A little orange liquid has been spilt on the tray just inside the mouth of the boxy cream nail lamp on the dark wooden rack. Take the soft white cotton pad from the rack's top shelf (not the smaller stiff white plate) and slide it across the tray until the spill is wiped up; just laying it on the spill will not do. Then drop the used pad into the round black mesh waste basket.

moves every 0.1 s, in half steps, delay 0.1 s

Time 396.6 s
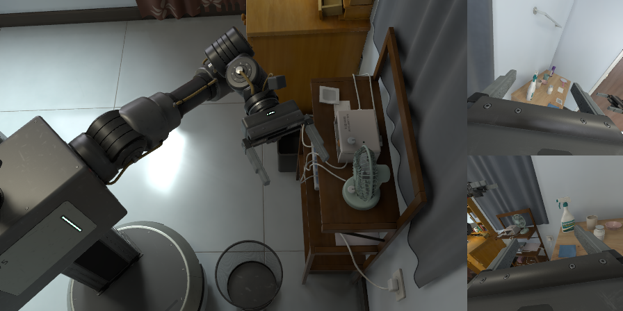C563 R440730240594509533532504406110e333767198 L513689331539507408408492461110e481735428

hold
L502508510502498502500
L505520525503494504492
L510538547506488509500
L514556567509482512486e452528526
L515568581511478514500e428520546
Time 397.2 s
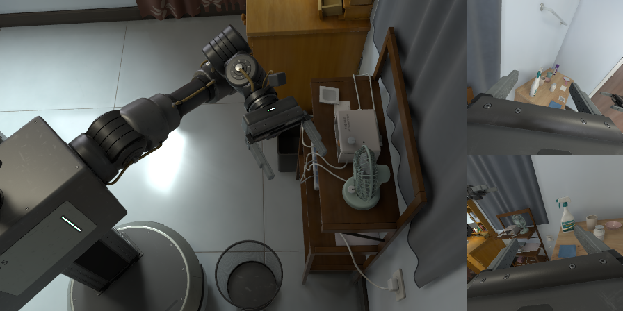C563 R440730240594509533532504406110e333767199 L515696339545512411412489454096e477740429

L516574589513478516495e410512559
L517574592513478516500e402504559
L519574592513476516494e396492558
L517574594515476515500e404494548
L517574594513476516494e423502530
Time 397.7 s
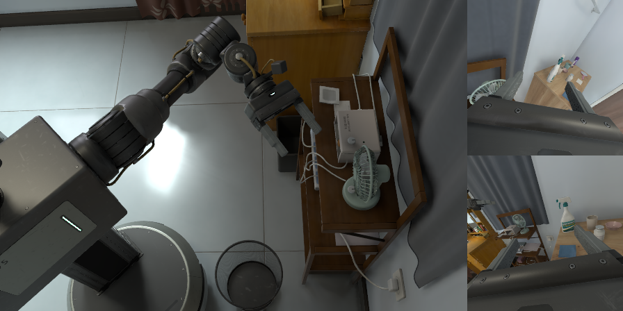C563 R440730240594509533533504406110e333767199 L519712359557526422423485438085e458742441

L517576594513476516500
L517576592513476516495e442508514
L517576592513476516500e442498516
L515576593513476516494
L515574593513476516500
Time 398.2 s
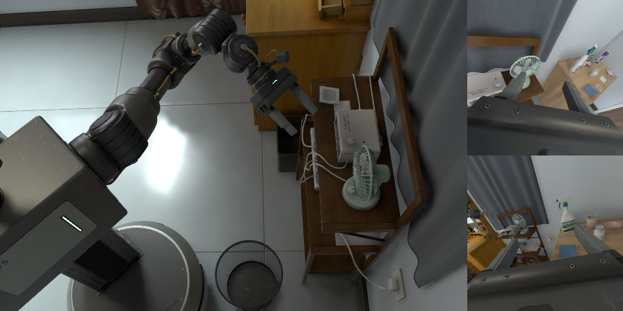C563 R440730240594509533533504406110e333767199 L524731383567542439439484422068e441743447

L515574593513476516494
L515576595514476518500
L514576595514474518494
L514574595515474515500
L513574593515476515495
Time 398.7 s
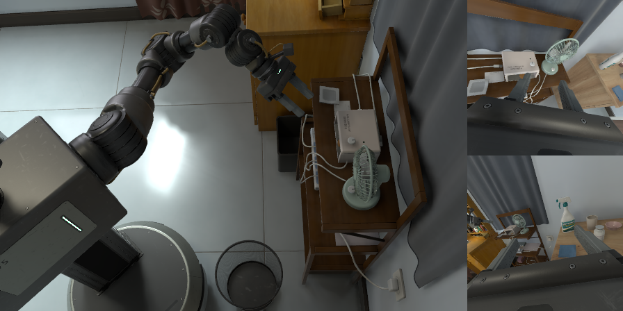C563 R440730240594509533533504406110e333767199 L527749406570558458458486410056e432743448

L513574593513476516500
L514574595513476516494
L514574595513476516500
L514572595513476516493
L513570591513476516500
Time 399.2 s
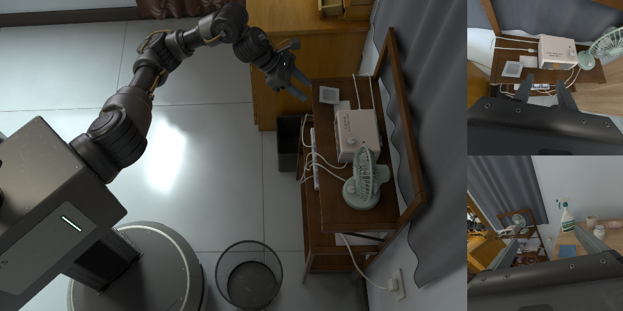C563 R440730240594509533532504406110e333767199 L530768429568570479478492403039e429743449

L512566587513478514500
L509554572511482512500
L507540552508486509500
L504522530505490505500
hold
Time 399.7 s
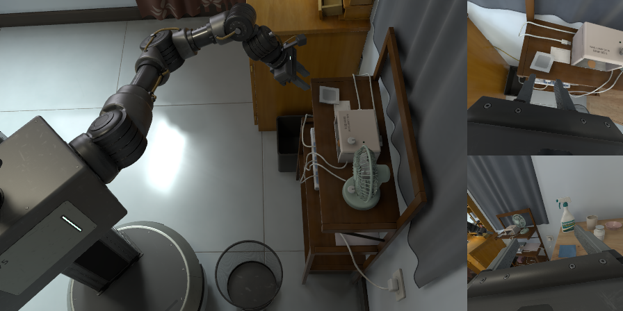C563 R440730240594509533532504406110e333767199 L533782447562579496494499400038e431741449

hold
hold
hold
L504502499
L516510499500502500500
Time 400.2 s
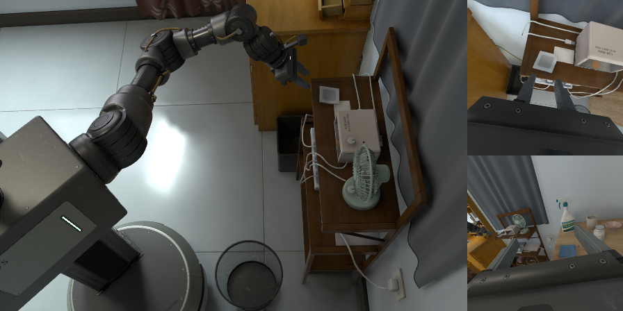C563 R440730240594509533532504406110e333767199 L533782448562579497495500400038e431741449

L532522497500504500500
L551536498500508500500e546518484
L563546497500510500500e560532473
R500500500 L569552498500510500500e565528470
L565550497500508500500
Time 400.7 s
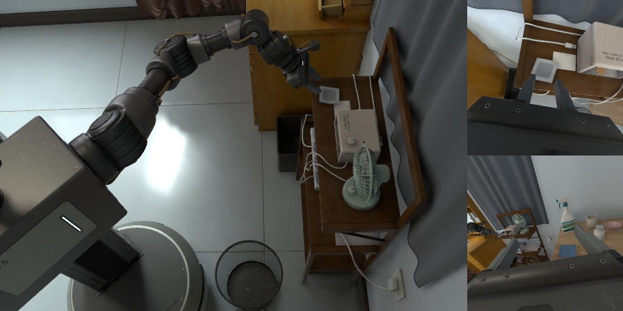C563 R440730240594509533532504406110e333767198 L544790447561579493490500401038e440744446

L549546498502506500500
L530538498502504498500
L512530500
L504524499
hold
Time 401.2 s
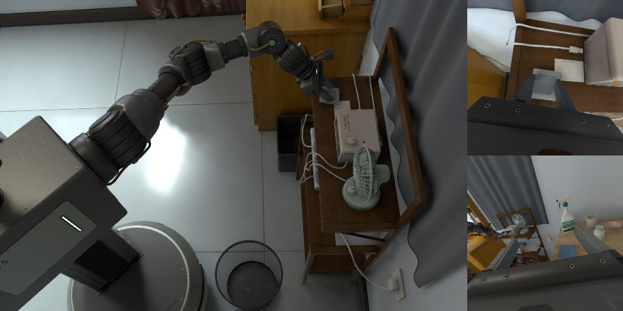C563 R440730240594509533532504406110e333767199 L553800447562578491486500401038e450747442

L500506500
hold
hold
L500506500498500502490
L500506500500500502490
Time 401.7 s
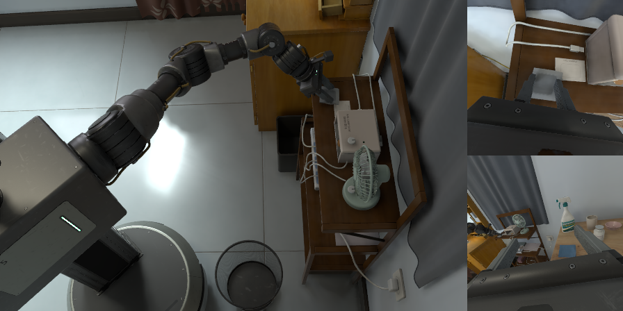C563 R439730240594509533532504406110e333767199 L553800447562578491486500401038e450748442

L500504500500500502490
L498506500500500502490
L498506502498500500490
L498504502500500500490
L498504500500500502491
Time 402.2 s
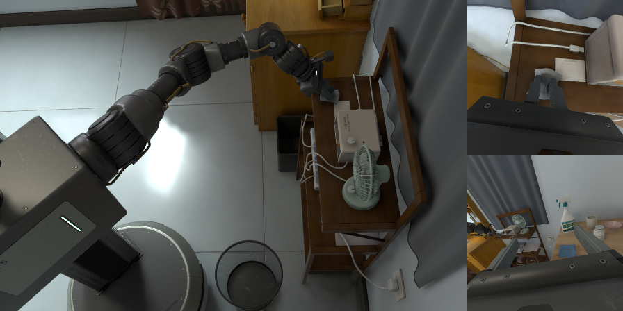C563 R439730239594509533532504406110e333767199 L553800447562578491485500401013e450747442

L500506500500500502493
L500506500500500502495
hold
L498502498500500500500
L487490495500498498500
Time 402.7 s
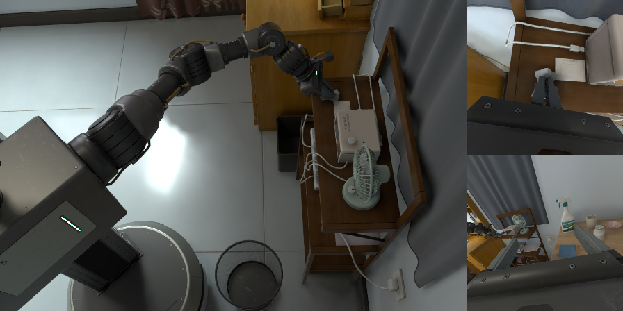C563 R439730239594509533532504406110e333767199 L553800447562578491485501401004e450747442

L472474485499496494500
L457454468498494488500
L446444448498492482500e419548494
L457460419498490478500
L475484399497490474490
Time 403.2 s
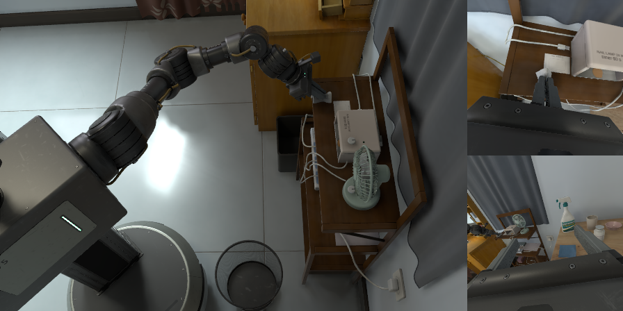C563 R439730240594509533532504406110e333767199 L544792439569572494490501400004e438752442

L491504389497490476500
L497512395498490478500
L499510416498492482500
L498506443500494488500
L498504470499498494500e492530471
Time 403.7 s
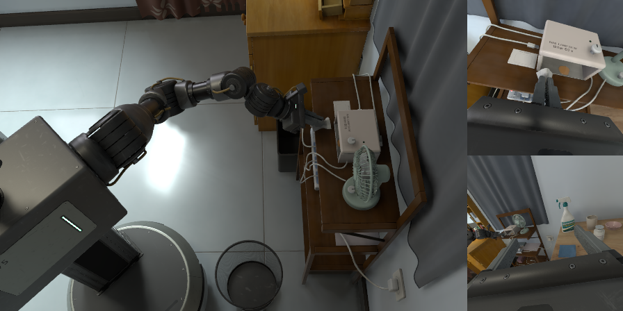C563 R440730240594509533532504406110e333767199 L542792416581559499498500400004e427771430

hold
hold
L500500502
hold
L510502500
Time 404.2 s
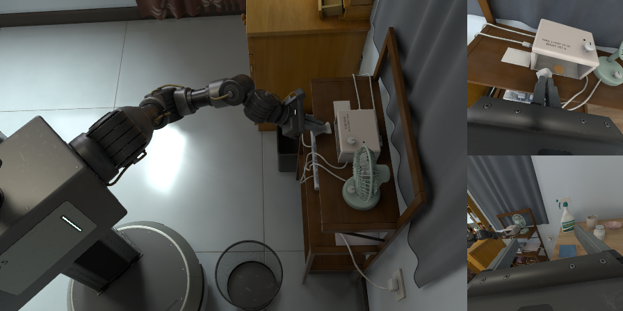C563 R440730240594509533532504406110e333767199 L542793413582558499499500400004e426775427

L527504501
L545508499
L557510498
L557514498
L551514500
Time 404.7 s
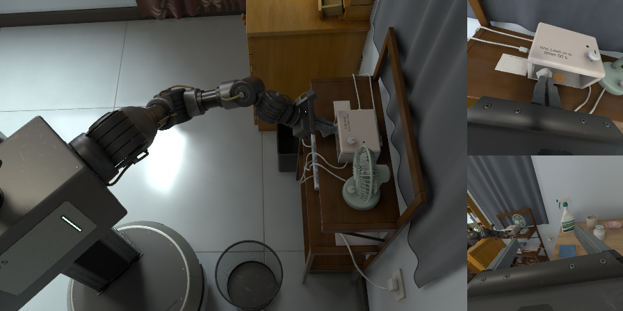C563 R440730240594509533532504406110e333767199 L551795413582558499499500400004e433775426

L541516500
L529516500
L517514494
L509508484
L504502471e504516481
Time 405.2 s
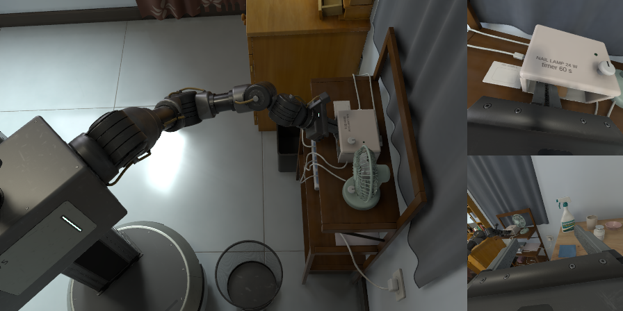C563 R440730240594509533532504406110e333767199 L559798412582558499499500400004e440775423

L500500453
L502502442500500500500
L502502438
L503500444
L501500457
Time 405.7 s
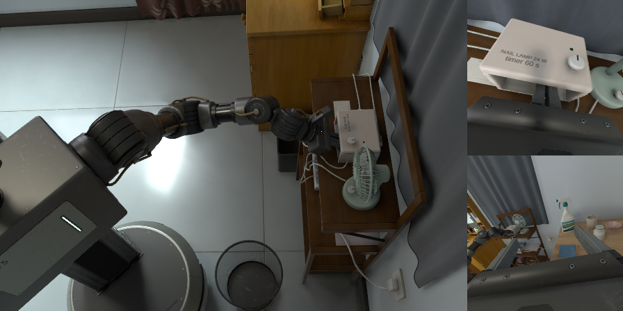C563 R439730240594509533532504406110e333767199 L559798400582558499499500400004e442779418

L503500483
L501502514
L500502547
L500502571e491484524
L499500576e491484524
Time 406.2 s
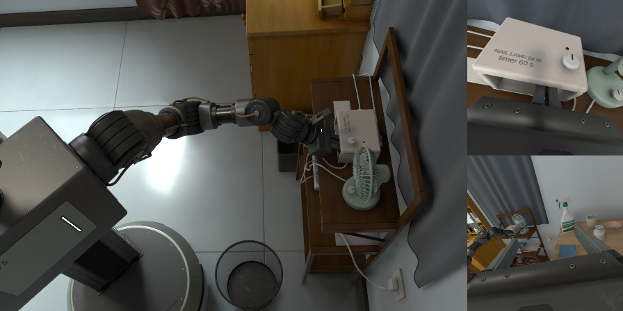C563 R439730240594509533532504406110e333767199 L559798404582557499498500400004e442778419

L501502563
L499500533
L497500495
L497500458
L498502431
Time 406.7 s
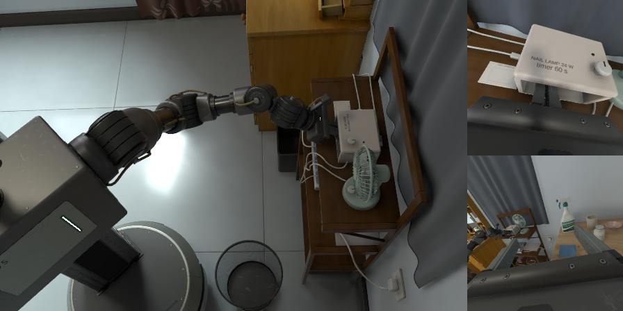C563 R439730240594509533532504406110e333767198 L559798410582558499499500400004e441776422

L497502425
L495500436
L490494459e498514480
L480484484
L462476502
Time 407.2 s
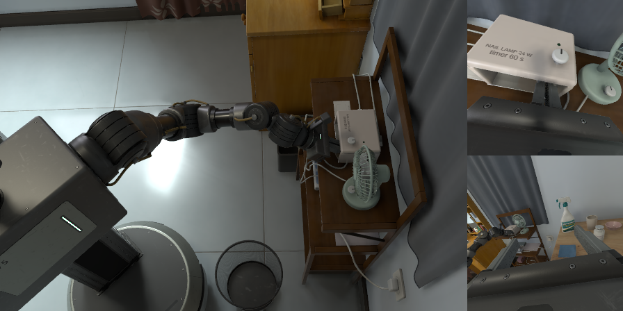C563 R440730240594509533532504406110e333767198 L557798396582558499499500400004e442780417

L441474512
L426476515
L420480517
L426486515
L441492512
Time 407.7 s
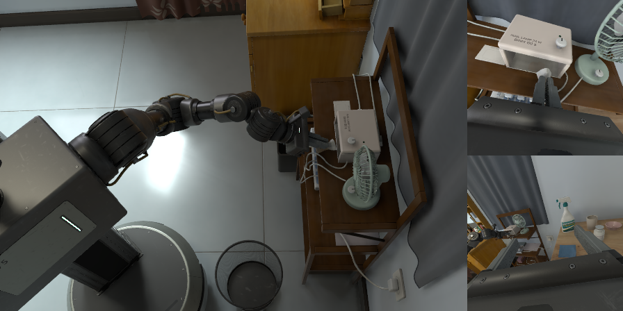C563 R439730240594509533533504406110e333767199 L542792399582557499499500400004e431779422

L463496508
L482498504
hold
hold
hold
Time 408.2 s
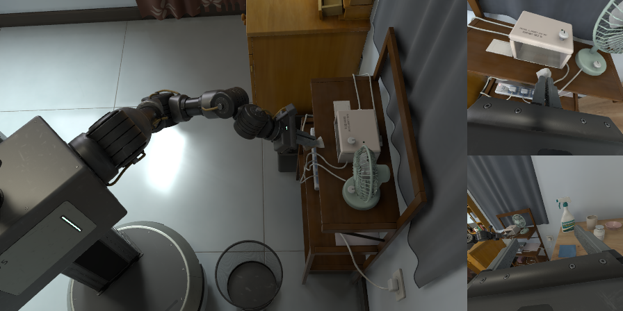C563 R440730240594509533532504406110e333767199 L535791400582558499499500400004e423777424

hold
L485500489500502500500
L466500474500504502500
L442500455501508506500e473494508
L425502442502510508500e470490512
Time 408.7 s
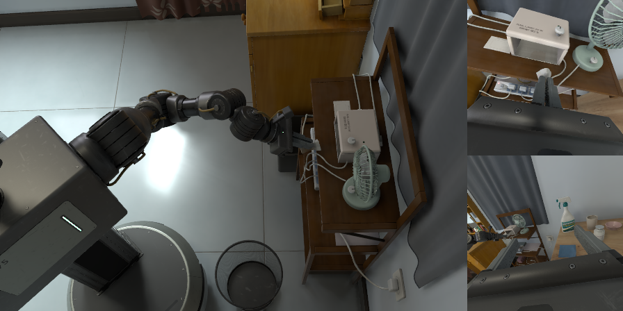C563 R440730240594509533532504406110e333767199 L531791397581558497497500400004e421777425

L419518435502512510500
L423538432502512510500
L431560433502512510500
L440576437502512508500
L453586442501512506500
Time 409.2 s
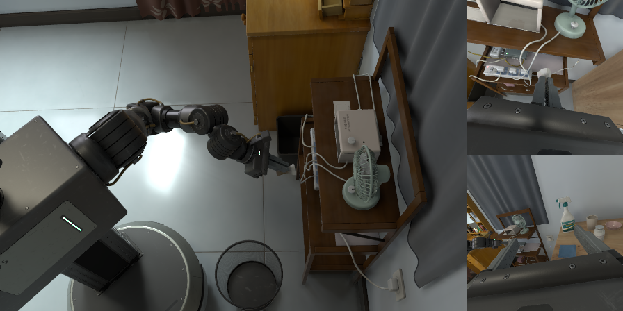C563 R440730240594509533532504406110e333767198 L513800382576564491487501401004e410780420

L460594445501510506500
L465598448501508506500
L465600450501508506500
L466600452501510506500e449510402
L466600452501510506500e459496451
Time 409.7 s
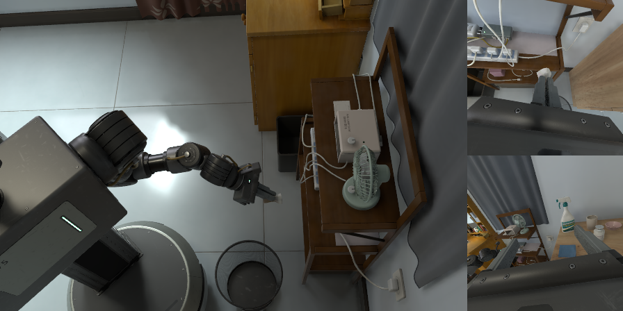C563 R439730240594509533532504406110e333767198 L503823369572568486480501402004e391793385

L468598454503510505500e469488496
L466600454504508507500e481486524
L466600454501508506500e495490536
L466600454501510506500e508494541
L466600454501510506500e523498544
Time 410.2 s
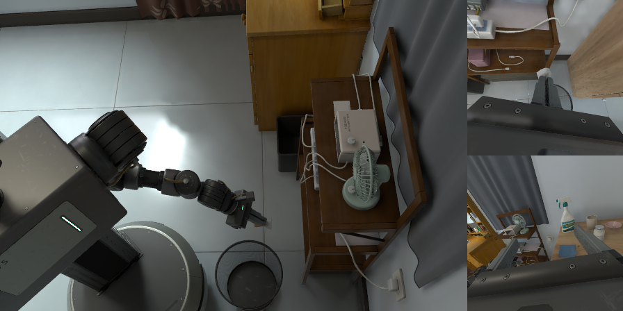C563 R439730240594509533532504406110e333767199 L495848357567572482472501404004e384792382

L466598452502510508500e535500542
L466598452502508508500e547504537
L466600452501508506500e557508529
L466600452501510506500e566512521
L468598454502510508500e569516508
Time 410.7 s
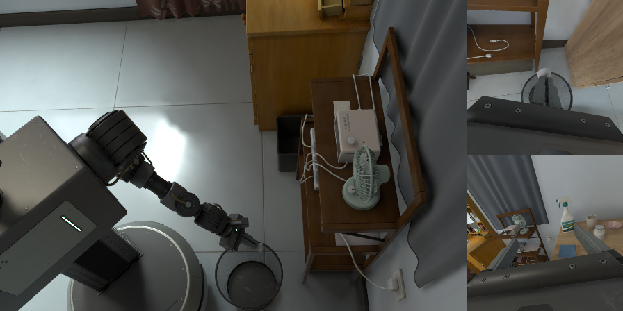C563 R439730240594509533532504406110e333767199 L487873345562575478465501406004e393792391

L468594455502510508500e573518499
L471586457501508506500e571518489
L477564468501506504500e556512484
L485544479501504504500e535510481
L492522489
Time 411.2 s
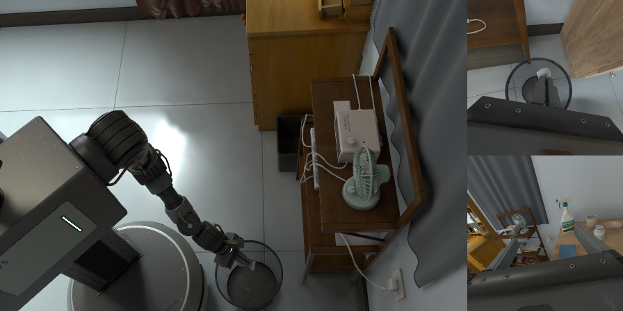C563 R440730240594509533532504406110e333767198 L480893336557578475459500409004e409796390

hold
hold
hold
L500500500
hold
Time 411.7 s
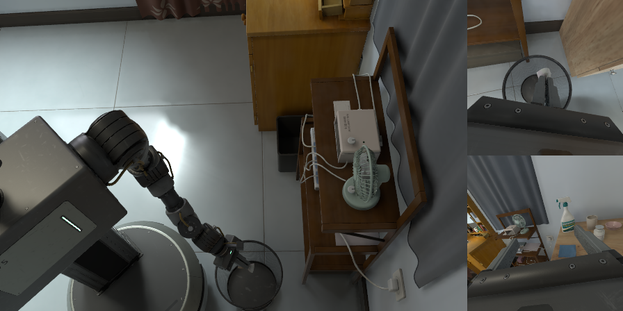C563 R439730240594509533532504406110e333767199 L479895335556579475459500409004e411797388

L500500500500500500540
hold
hold
hold
hold
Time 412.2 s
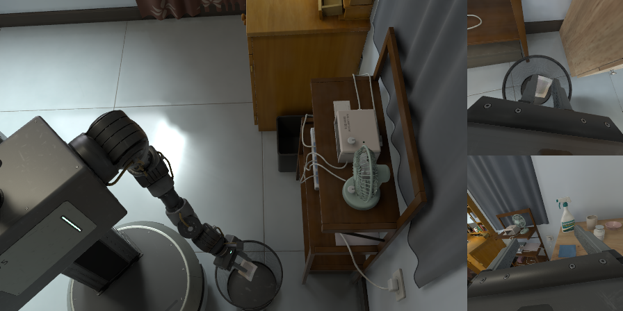C563 R439730240594509533532504406110e333767199 L479895335556579475459500409036e411797388

hold
L498492500500500500511
L495476503e504492530
L487454507500500500524e498484549
L480430510e482476561
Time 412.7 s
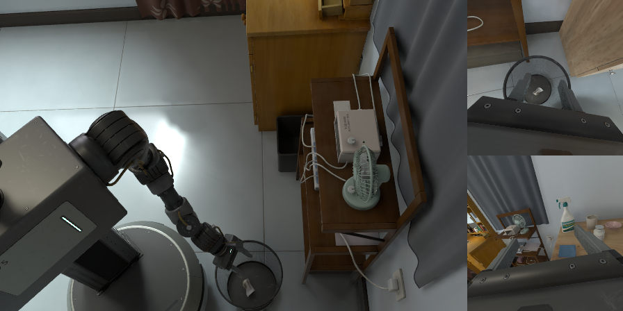C563 R440730239594509533532504406110e333767198 L478890335556579475459500409069e411795393

L475416509500500500532e467472558
L473412510e466470554
L479424508500502498517e472474544
L486444509
L493468506500500500500
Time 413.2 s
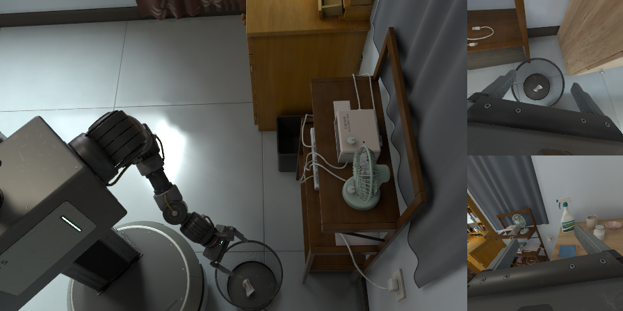C563 R439730240594509533533504406110e333767199 L473873337556579475458500409110e405790404

L496486503
hold
hold
hold
hold
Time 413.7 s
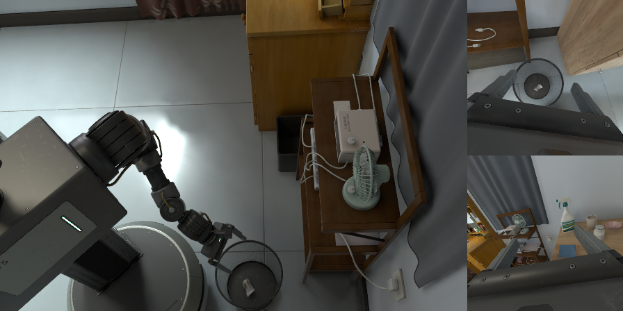C563 R439730240594509533532504406110e333767198 L472870338556579475459500409110e404788406

hold
hold
hold
hold
hold
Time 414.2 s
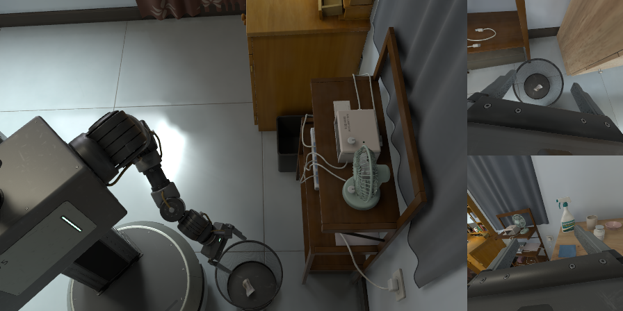C563 R439730240594509533532504406110e333767198 L472870338556579475459500409110e404788406

hold
hold
hold
hold
hold
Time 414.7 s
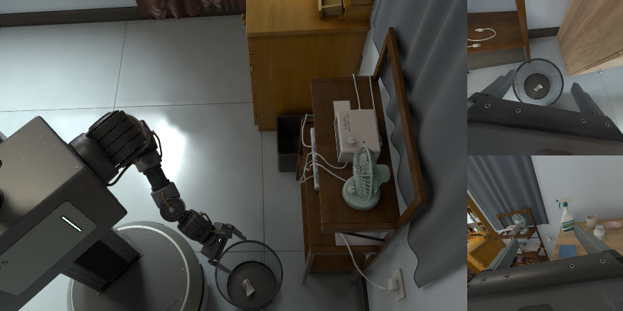C563 R439730240594509533532504406110e333767198 L472870338556579475459500409110e404788406

hold
hold
hold
hold
hold
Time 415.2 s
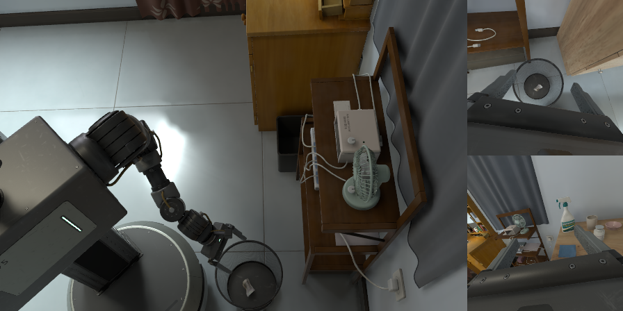C563 R439730240594509533532504406110e333767198 L472870338556579475459500409110e404788406

done
